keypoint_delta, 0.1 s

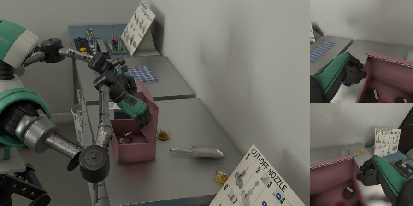R -17 800 1543, 22 91 36, 86 -1 -51, 0, tips 19 41 124, 20 59 126, 4 50 123, -12 50 122, -27 52 109. L -65 800 1748, 36 91 -21, -53 1 -85, 0, tips 19 -39 124, 21 -58 127, 4 -47 124, -13 -47 121, -27 -49 109. Base. Camera 1851, 2 43 91, 100 -4 0

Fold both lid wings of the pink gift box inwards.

R502503500497499503498499503t498504499i500496499m500500500r500500500l500500500 L503502500497499495498499494t498496499i500505499m500501500r500500500l500499500 B500500500
